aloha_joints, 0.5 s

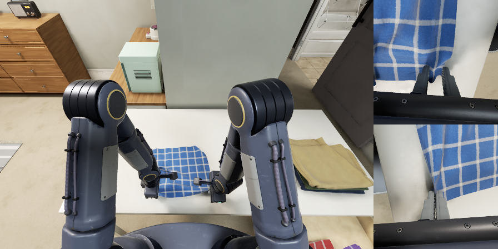R joints -34 53 -24 137 -16 -15 -58, 325 -104 831, 20 14 -97, 98 0 20, 2. L joints -21 52 -15 128 -60 9 -19, 327 137 813, 0 1 -100, -100 1 0, 22. Torso joints 566. Base. Head 0 49. Camera 51 0 1577, 66 0 -75, 0 -100 0
[-0.374, 0.910, -0.266, 2.237, -1.039, 0.163, -0.338, 0.20, -0.588, 0.921, -0.427, 2.395, -0.275, -0.266, -1.009, 0.02, 0.566, 0.000, 0.000, 0.000, 0.001, 0.849]

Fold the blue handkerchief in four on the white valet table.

[-0.373, 0.915, -0.267, 2.236, -1.040, 0.159, -0.337, 0.16, -0.590, 0.920, -0.428, 2.395, -0.275, -0.266, -1.009, 0.00, 0.566, 0.000, 0.000, 0.000, 0.000, 0.849]
